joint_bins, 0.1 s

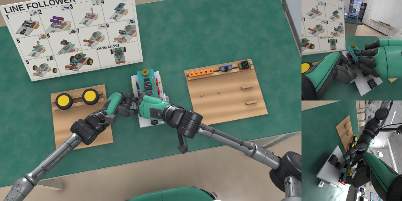R joints 36 31 -52 116 26 -56 -36, 498 2 108, 70 -9 -71, 11 99 -1, 20, tips 14 22 124, 15 71 126, 6 43 74, -9 40 66, -21 39 60. L joints 61 55 -83 105 68 -17 60, 493 47 77, -9 -75 -66, -99 13 0, 4, tips 16 -33 124, 15 -60 126, 6 -44 74, -10 -40 66, -21 -39 59. Torso joints 292. Base. Camera 171 58 1136, 30 -5 -95, -18 -98 0

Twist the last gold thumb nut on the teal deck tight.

137 135 123 121 164 138 94 55 128 128 128 128 128 128 128 128 128 128 128 128 128 128 128 128 128 128 128 128 128 128 13 128 128 128 128 128 128 128 128 128 128 128 128 128 128 128 128 128 128 128
